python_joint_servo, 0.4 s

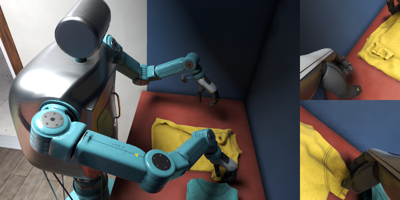R joints 77 6 -96 64 -144 68 -93, 604 -27 25, -1 0 -100, 98 -20 0, 13, tips 15 33 125, 21 61 125, 4 62 125. L joints 30 33 -4 105 40 -85 -2, 532 319 122, 0 0 -100, -96 27 0, 42, tips 15 -19 124, 21 -75 125, 4 -75 125. Torso joints 295. Base. Camera 393 -643 886, -11 77 -63, 99 15 1
right.servo_j([1.346, 0.100, -1.676, 1.125, -2.513, 1.184, -1.629])
right.gripper.move(0.013)
right.move_thumb(0.015, 0.033, 0.125)
right.move_index(0.021, 0.061, 0.125)
right.move_middle(0.004, 0.062, 0.125)
left.servo_j([0.522, 0.578, -0.074, 1.835, 0.701, -1.481, -0.030])
left.gripper.move(0.042)
left.move_thumb(0.015, -0.019, 0.124)
left.move_index(0.021, -0.075, 0.125)
left.move_middle(0.004, -0.075, 0.125)
torso.move(0.295)
base.move(0.000, 0.000, 0.000)

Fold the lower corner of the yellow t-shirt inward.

right.servo_j([1.347, 0.095, -1.674, 1.104, -2.508, 1.172, -1.642])
right.gripper.move(0.027)
right.move_thumb(0.015, 0.026, 0.125)
right.move_index(0.021, 0.067, 0.125)
right.move_middle(0.004, 0.067, 0.125)
